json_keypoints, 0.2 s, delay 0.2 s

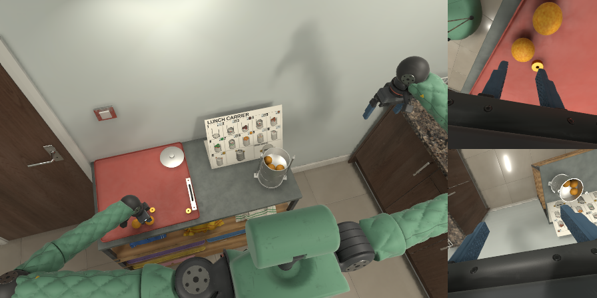R 473 -509 695, 0 0 -100, 0 100 0, 110. L 499 427 100, 8 -17 -98, 91 41 0, 44. Base. Camera -71 227 1611, 49 -14 -86, -23 -97 3
{"right": {"points": [473.1, -508.9, 815.1, 473.2, -573.8, 695.1, 473.2, -443.8, 695.2]}, "left": {"points": [489.6, 447.1, 217.6, 528.0, 439.9, 99.7, 470.0, 413.7, 99.6]}, "base": [0.0, 0.0, 0.000]}

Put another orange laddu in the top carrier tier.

{"right": {"points": [473.2, -509.2, 815.0, 473.3, -574.1, 694.9, 473.3, -444.1, 695.1]}, "left": {"points": [489.0, 447.7, 177.0, 533.8, 443.4, 59.1, 463.0, 411.4, 59.0]}}
